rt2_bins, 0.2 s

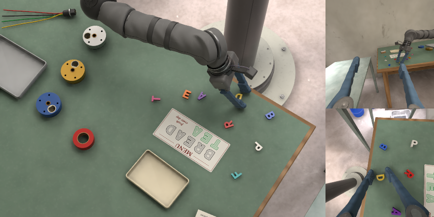R 455 -239 839, 28 34 -90, 78 -63 0, 33. L 415 105 1029, 56 -83 -7, -80 -51 -32, 124. Camera 1026 -619 2265, -39 10 -91, 33 94 -4

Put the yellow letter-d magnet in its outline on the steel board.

0 128 128 128 128 128 128 199 128 128 128 128 128 128 0
